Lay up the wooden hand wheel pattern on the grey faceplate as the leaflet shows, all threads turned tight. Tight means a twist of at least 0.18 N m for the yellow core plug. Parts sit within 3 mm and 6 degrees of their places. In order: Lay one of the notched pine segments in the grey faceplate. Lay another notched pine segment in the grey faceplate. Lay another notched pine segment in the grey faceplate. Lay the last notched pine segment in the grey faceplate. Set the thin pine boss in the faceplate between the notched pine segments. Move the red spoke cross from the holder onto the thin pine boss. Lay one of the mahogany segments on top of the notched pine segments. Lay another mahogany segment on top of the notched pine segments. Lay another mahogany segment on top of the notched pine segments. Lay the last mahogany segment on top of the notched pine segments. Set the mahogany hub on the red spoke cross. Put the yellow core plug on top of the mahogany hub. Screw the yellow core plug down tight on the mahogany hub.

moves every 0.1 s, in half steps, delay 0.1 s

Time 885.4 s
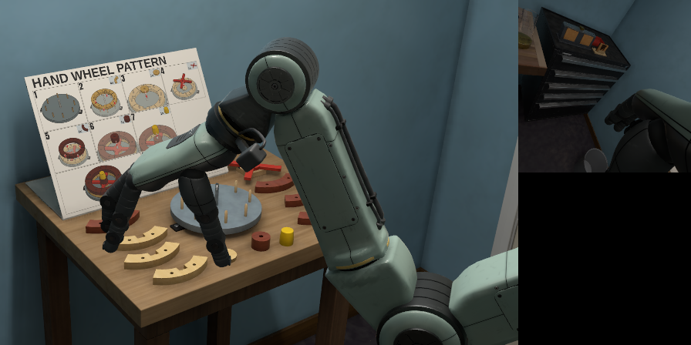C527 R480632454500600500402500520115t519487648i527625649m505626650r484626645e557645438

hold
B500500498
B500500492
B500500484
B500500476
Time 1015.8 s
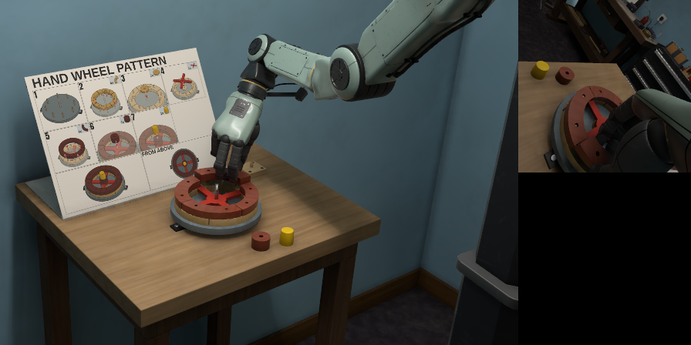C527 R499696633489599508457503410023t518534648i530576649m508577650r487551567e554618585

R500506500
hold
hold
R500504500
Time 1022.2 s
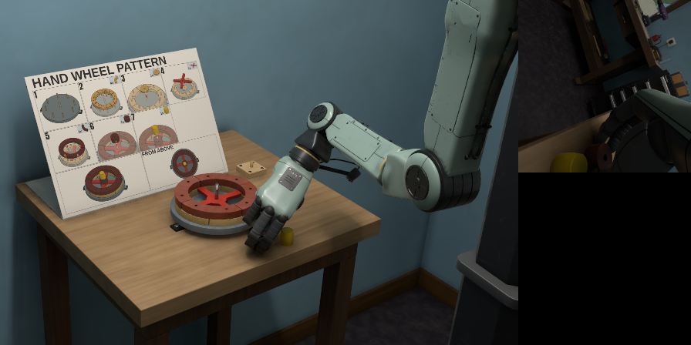C527 R515709588462591516461500408033t519528649i530579650m508581650r487548579e582643533

Rt501513497i500496499m500495498r500500497
Rt502517496i499493498m500493497r500500496
Rt501515497m500493498
Rt501510498i499494498m500494498r500500497
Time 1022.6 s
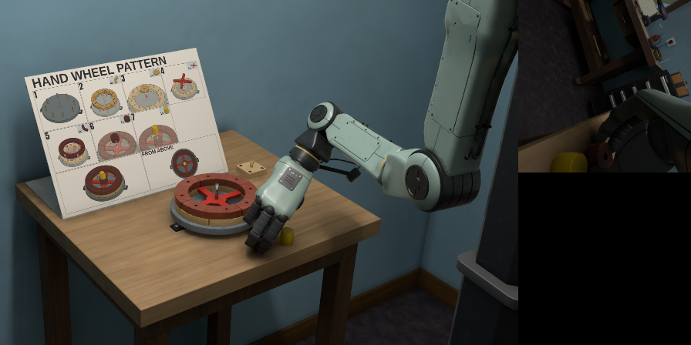C527 R515709588462591516461500408029t520532648i531579650m508580649r487548577e582643533

Ri499495499r500500497
Rr500500497
Rr500501497
Rt500510498r500501497
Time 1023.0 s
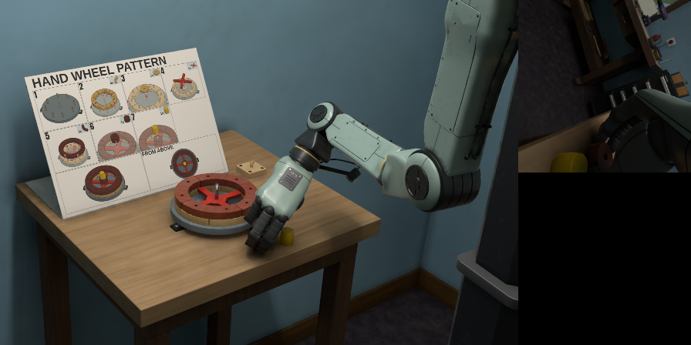C527 R515709588462591516461500408029t520531648i531579650m508580649r487548573e582643533

hold
R500496500r500501497
R500488500
R500476500
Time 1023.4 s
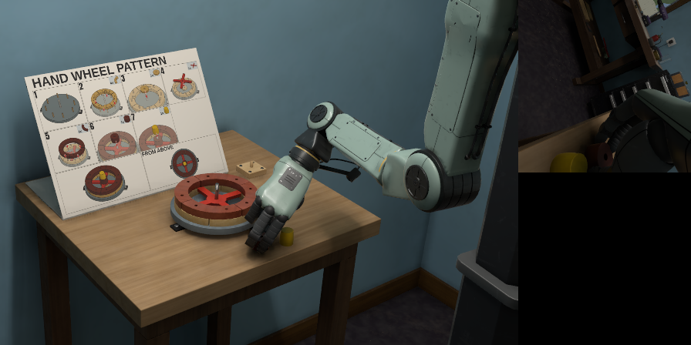C527 R515708588462591516461500408029t519531649i530579650m508580649r487550570e583643533

R498456502r500502499
R493442509
R480436522t501512497i499494498
R468438537t501513497m500493498
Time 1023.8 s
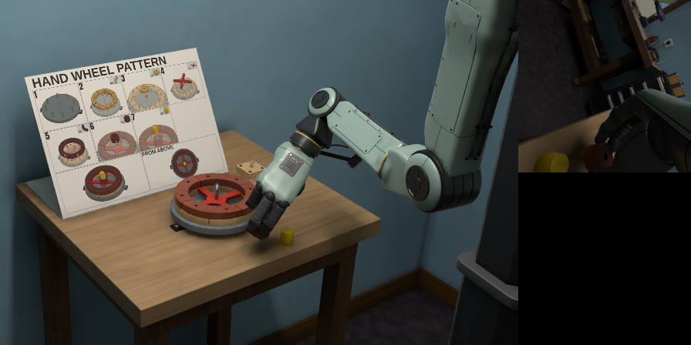C527 R515699588462591516461500408029t519531649i530579650m508580649r487552568e582643533

R455450555
R447468568t500511498i500495499m500494499
R441484572t500510498
R443494570t500511498
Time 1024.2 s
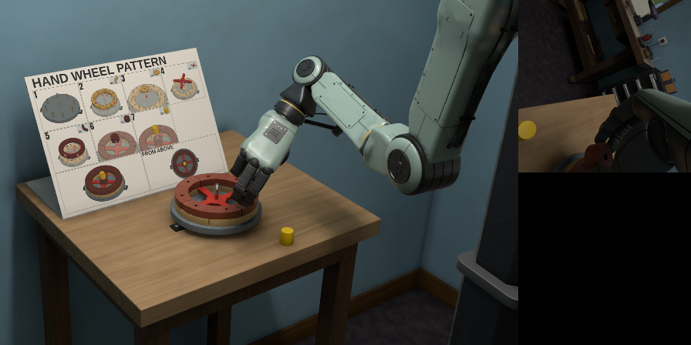C527 R505689600462591516461500408029t519531649i531579650m508580650r487552568e575641546

R448498564t501513497i499494498m499493497
R459498550t501514496
R473498533t501515496i499493498m499492497
R486498518i499494499
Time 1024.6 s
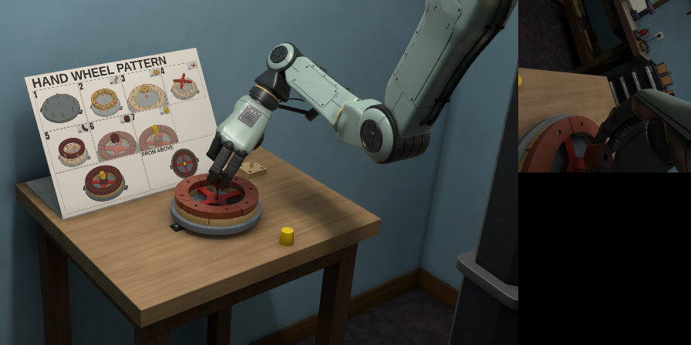C527 R493688614463591515461500408028t519531649i531578649m508579650r487552568e566635561

R495500507t501513497m500493498
Rt501510498i499496499m500495498
hold
hold
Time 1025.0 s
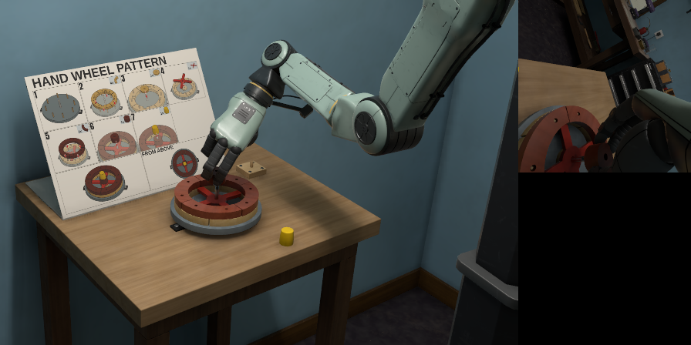C527 R491688616462591516461500408028t519531648i531578650m508580650r487552568e564633563

R500500502498500498500t500510498
R500500502496500496500
R500502502496500496500
R500504502
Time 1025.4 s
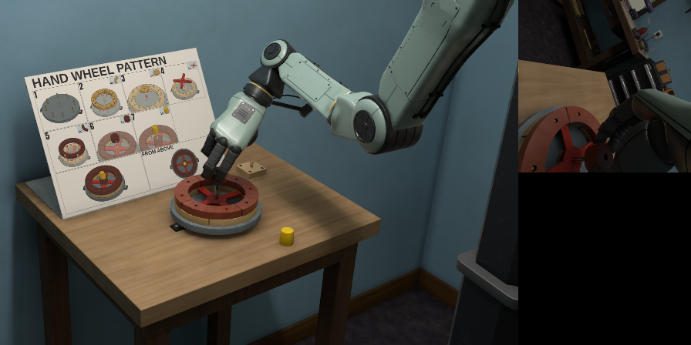C527 R492688616464592515461499408029t519531648i531578650m508580650r487552568e564633564

R500508500
R502510500
R500512500
R500516500
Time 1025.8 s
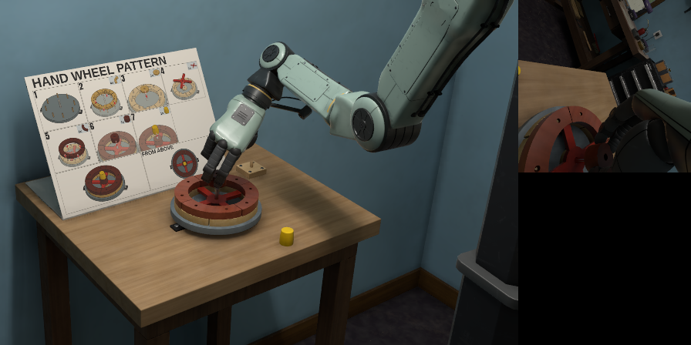C527 R492690616464592514461498408029t519531648i531578649m508580650r487552568e563633565

R500522500
R500526500
R500524500
R500522500
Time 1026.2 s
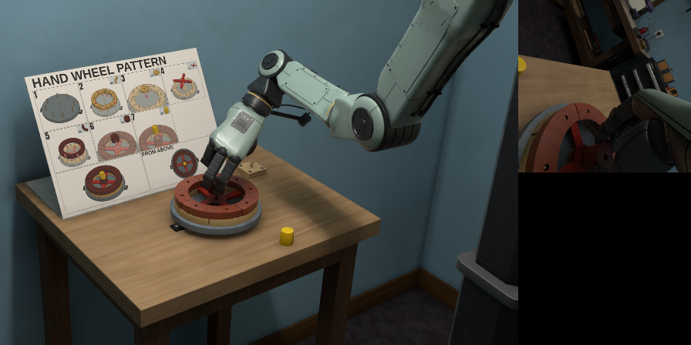C527 R492694616464592514461498408029t519531648i531578649m508580650r487552568e563632565

R500518500
R502512500
hold
hold
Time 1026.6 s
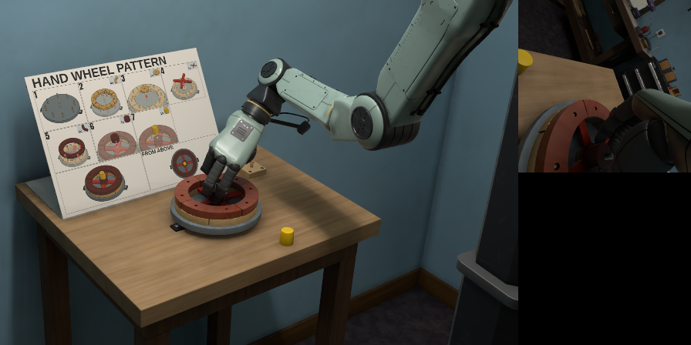C527 R492698616464592514461498408029t519531648i531578649m508580650r487552568e563632565

R500500500t501508498i499497499m500495498
Rt500503500i500499500m500498500
Rt500499500i500501500m500501500
hold
R500500500t500499500i500501500m500501500
Ri500501500m500501500
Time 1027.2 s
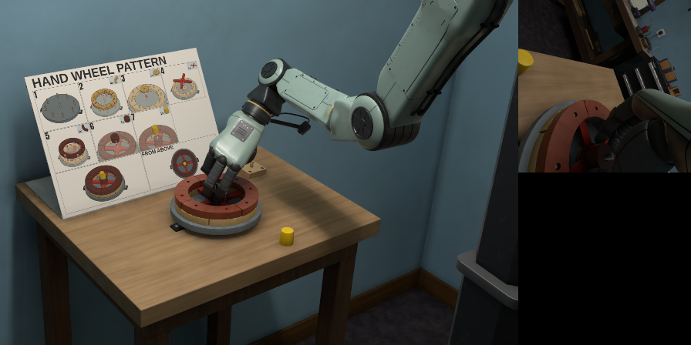C527 R492698616464592514461499408033t519529649i531580650m508582650r487552568e563632565

Rt500497500i500503500m500503500
Rt500494500i500507500m500506500r500498503
Rt501496500r500497507
Rr500497508
Ri500502500r500499507
R500498500r500499505
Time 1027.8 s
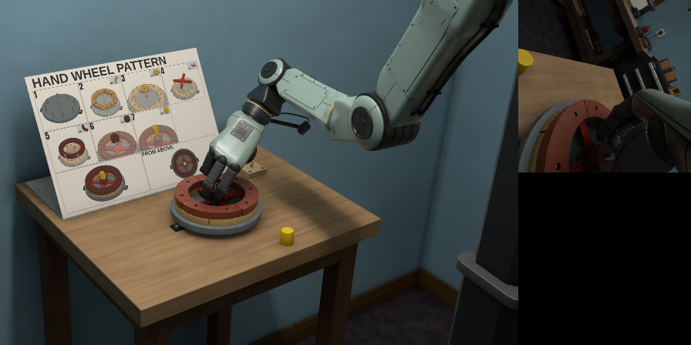C527 R492698616464592514461498408043t519525649i531587650m508587650r487549574e563632565

R500488500
R500478498r500500502
R504468496500500498500
R508464495500502498500
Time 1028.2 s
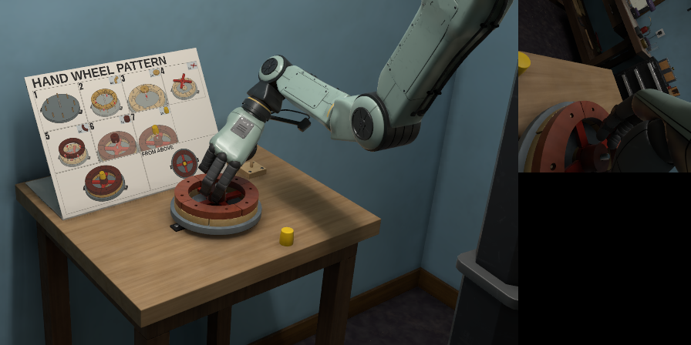C527 R492696616464592514461499408044t519525649i531587650m508588650r487548579e563632565

R523474486500510496500
R539490472499518494500t500502500i500499500m500498500
R556498458501526492500t500501500i500501500m500499500
R567498451503530492500t501508499i500497500m500496499r500500499
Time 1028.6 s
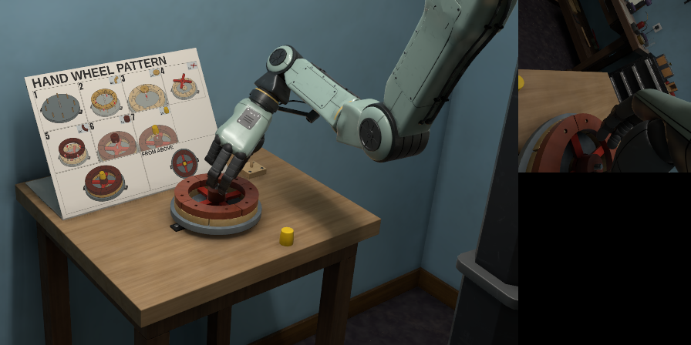C527 R497690613468593516454500411043t519525649i531587650m508587650r487549579e567636558

R575500446501532494500t500502500i500498500m500499500r500500501
R579502446500534496500t500505499m500497499r500500499
R577504448496532500500t499498500m501500500r500500501
R571506451494530505500
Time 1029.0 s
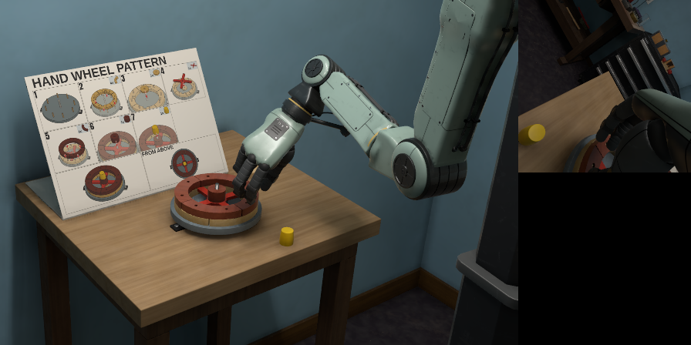C527 R514690602478594524434504425036t520529648i531585650m508585649r487549580e580642538

R558518460494524505500m500501501
R543530471496516504500
R523530486498508502500
R508524495
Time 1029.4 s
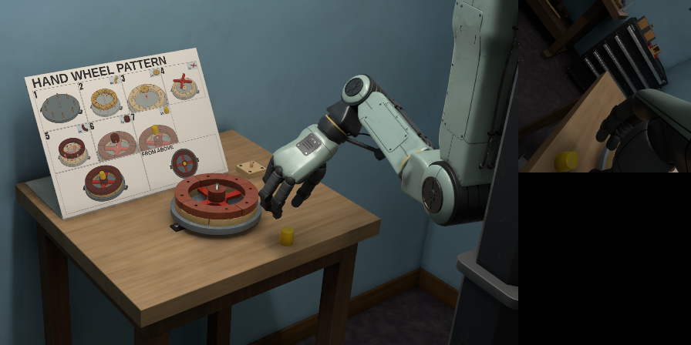C527 R527693593478594525421498438038t519528648i531585650m508585650r487549580e588643521

R502514500
hold
hold
hold
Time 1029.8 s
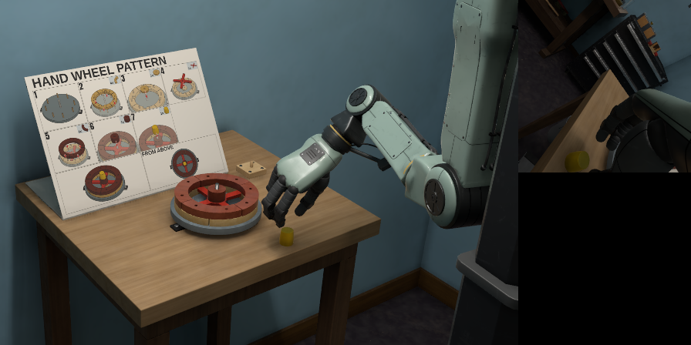C527 R528697593479595525421498439038t519528648i531585650m508585650r487549580e588643519

R500500500496500496500
R498500502491500493500
R497500506487502487500
R497504506480500484500
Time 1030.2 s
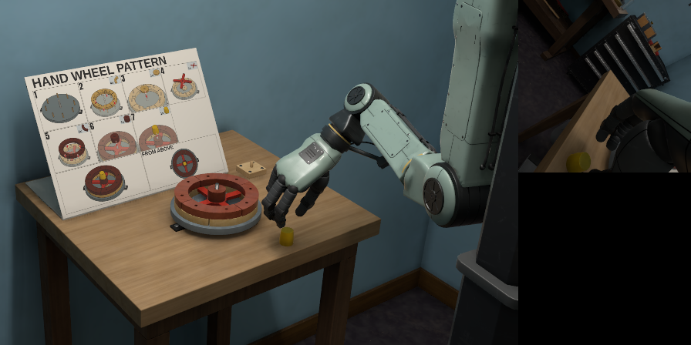C527 R528697592481596522421498439038t519528648i531585650m508585650r487549580e587643521

R496514504478500482500
R496522504478500482500
R498528502480500484500
R498530502487500489500
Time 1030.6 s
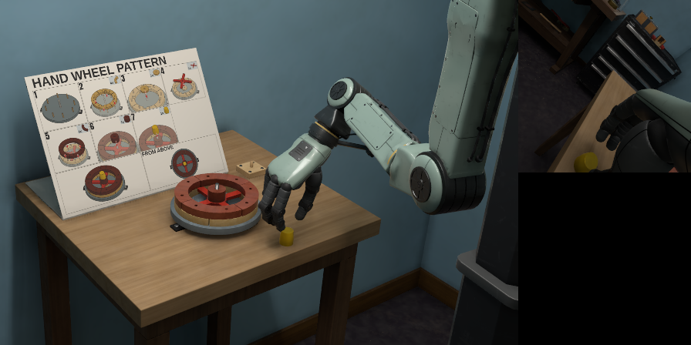C527 R528700593495600507420500440038t519528648i531585650m508585650r487549580e584643532

R500530502493500495500
R500528500t500501501m500498500
R500520500t500504501i500496501m500494500
R500512500i500496500
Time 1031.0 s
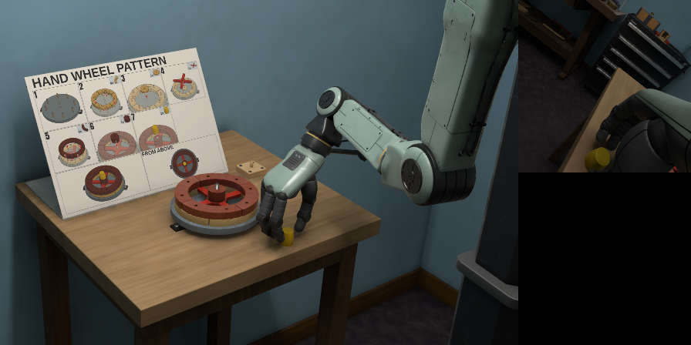C527 R528707593500600500420500440038t519528648i531585650m508585650r487549580e582642536

R500506500t500506500i500495500m500494500
Rt500506500i500494500m500494500
Rt500506500m500494500
Rt500501500i500495500m500499500
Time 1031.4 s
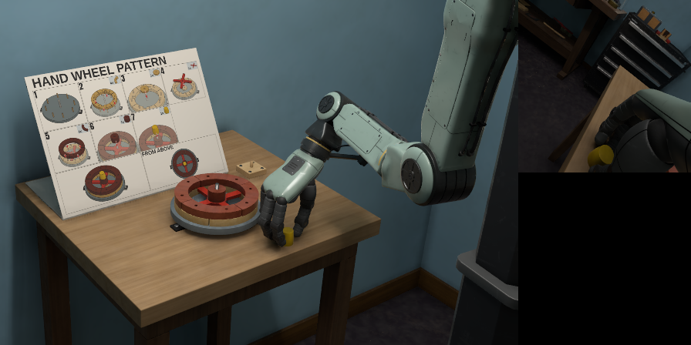C527 R528709593500600500420500440025t519534649i531580650m508577650r487549580e582642536

Rt500500499i500494500m500500499
Ri500494500
Rt500504499i500499499m500498499
Rt501517496i499496498m500493498r500500498
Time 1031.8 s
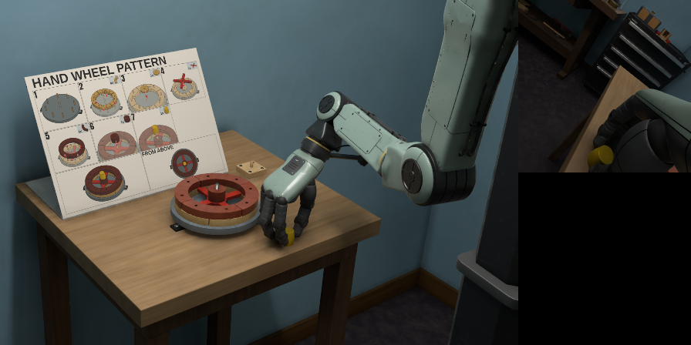C527 R528708593500600500420500440023t519533649i531574651m508576650r487549580e582642536

R500498500t502523494i498493497m500490497r500500496
R500490500t502523493i498490497m500489496
R498478502t502523493i498489496m499488495r500500496
R489460507r500500497
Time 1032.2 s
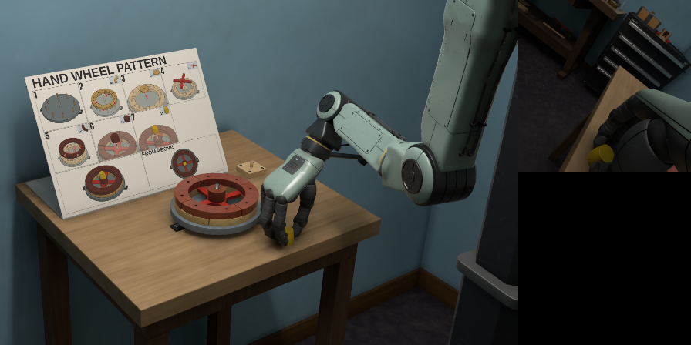C527 R528708593500600500420500440019t520537649i531575650m508576650r487549577e582642536

R477444514r500500497
R458436526r500500497
R443438536t502524492i498489497m500488495r500501497
R432450545t502526491i498488496m500487494r500501497
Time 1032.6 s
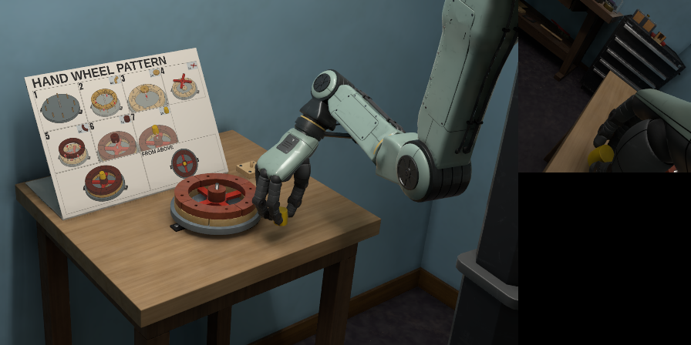C527 R523696596500600501420500440019t520537649i531574649m507575650r487549573e579642540

R425464550r500501497
R419478552t502528490i498487496m500486494r500501497
R419490550t503531488i498485495m500484493
R426496546r500502499
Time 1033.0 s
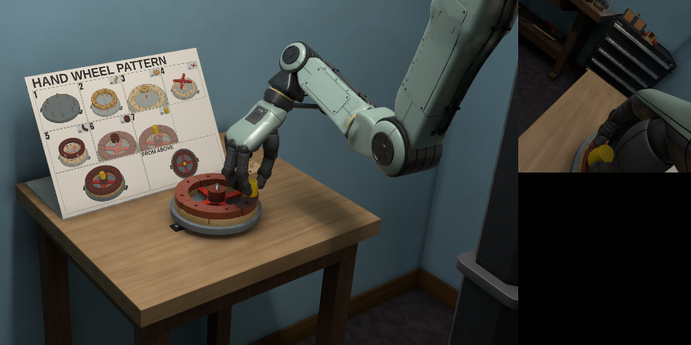C527 R506688607500600500420500440018t520537649i531574650m508575650r487550569e569637555

R438500540
R457500529
R474500517
R489500509
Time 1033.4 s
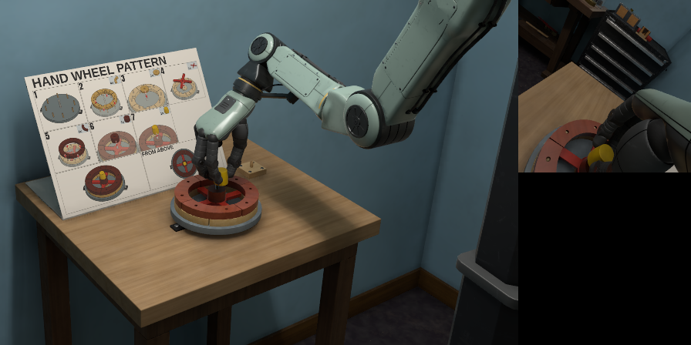C527 R492687615501600499420500440018t520537649i532573650m508575650r487552568e560631566

hold
R502500500
hold
hold
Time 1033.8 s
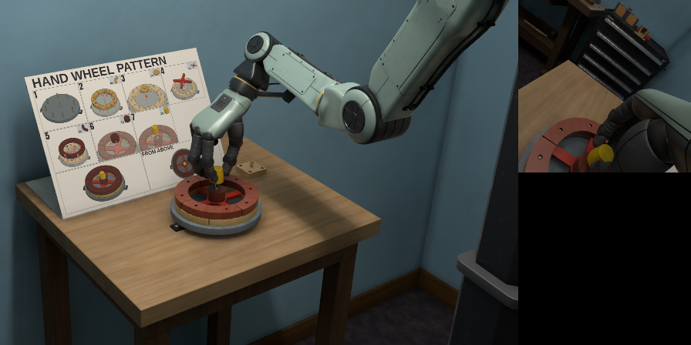C527 R491687616500600500420500440018t520537649i532573650m508575650r487552568e559630567

R502500500500500502500
R502500502498500504500
R502502502497500506500
R502504502
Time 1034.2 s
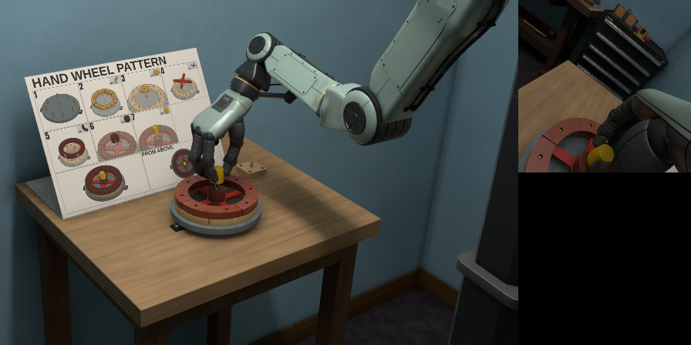C527 R491687616498600500420498440018t520537649i532573650m508575650r487552568e559630567

R502510500
R500512500
R500512498
R500510500
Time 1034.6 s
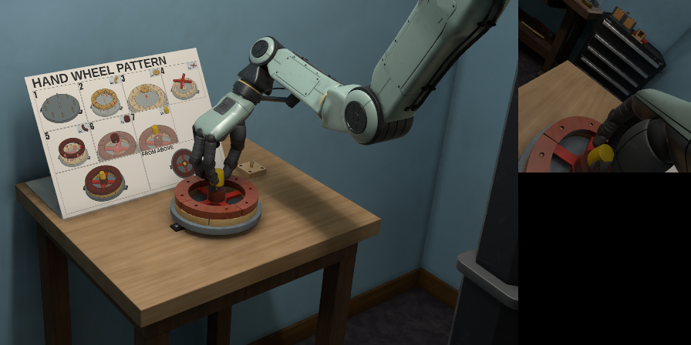C527 R491689617496600499420496440018t520537649i532573650m508575650r487552568e560630567

R500508500
R500506500
hold
hold
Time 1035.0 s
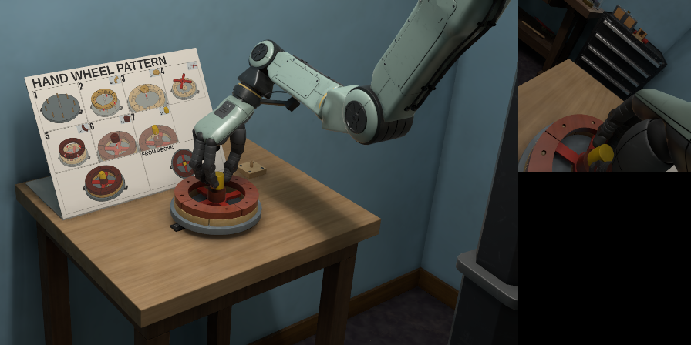C527 R491691617496600499420496440018t520538648i532573650m508575650r487552568e560630567

R500502500500524500500
R500504498500548500500
R500504498500564502500
R500504498500576502500
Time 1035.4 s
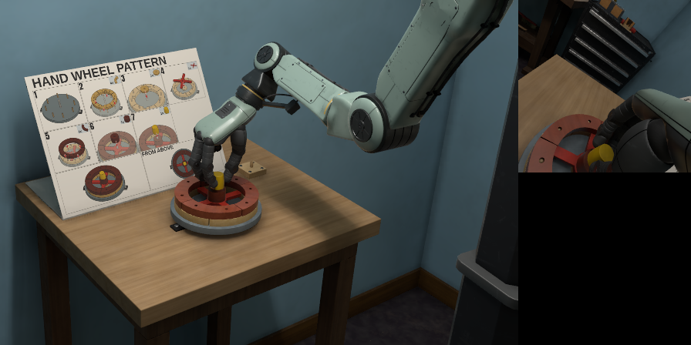C527 R491691617496600499411496455018t520537649i532573650m508575650r487552568e563633562

R500504498500578500500
R500504498502572500500
R500504498502566500500t502530489m499483492
R500504498500562502500
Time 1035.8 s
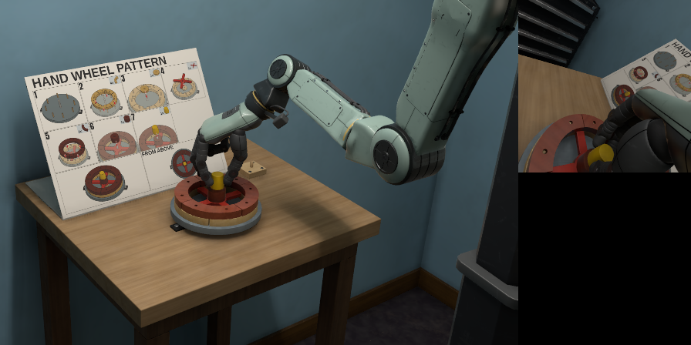C527 R491691616497600501400496509018t520538648i532573650m508575650r487552568e572640547

R500504500500558502500
R500504500502556500500
R500504500502554500500
R500504500500554500500
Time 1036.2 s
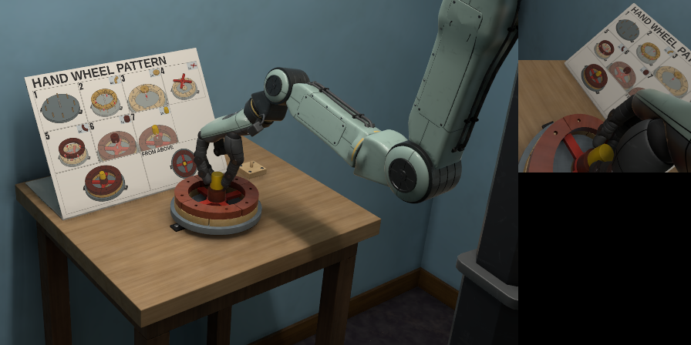C527 R491691616497600503414496552018t520537649i532573650m508575650r487552568e576642538

R500502500500554500500
R500502500502552500500
R500504500502554500500
R500504500500554500500
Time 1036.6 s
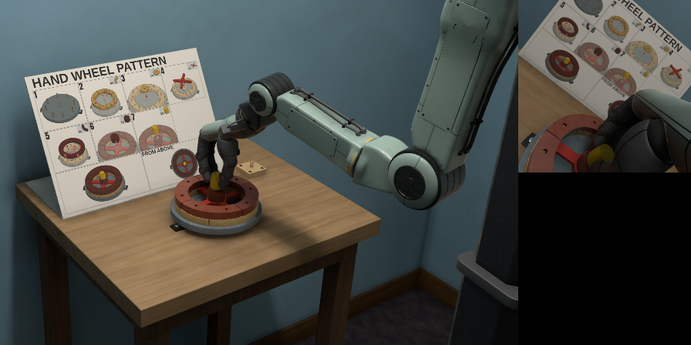C527 R491691616498600504442496581018t520538649i532573650m508575650r487552568e576642534

R500502500500556498500
R500504500500556498500
R500504500500560500500
R500504500500566500500
